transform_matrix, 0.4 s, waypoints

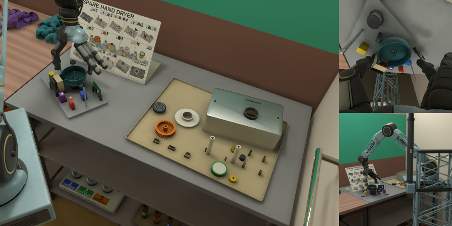R 389 534 953, -13 -31 -94, 78 -62 10, 118, tips 0 -72 176, 30 123 159, 0 69 178, -30 119 162. Base. Camera 196 -561 1823, 37 59 -72, 89 -44 9
matrix: 0.614 0.779 -0.125 0.389 0.723 -0.619 -0.306 0.534 -0.316 0.097 -0.944 0.953; gripper: 0.118; thumb: 0.000 -0.072 0.176; index: 0.030 0.123 0.159; middle: 0.000 0.069 0.178; ring: -0.030 0.119 0.162
base: 0.000 0.000 0.000

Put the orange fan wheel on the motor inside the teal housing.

matrix: 0.617 0.777 -0.127 0.391 0.720 -0.622 -0.307 0.531 -0.317 0.097 -0.943 0.966; gripper: 0.106; thumb: 0.000 -0.065 0.176; index: 0.030 0.125 0.156; middle: 0.000 0.062 0.178; ring: -0.030 0.125 0.157
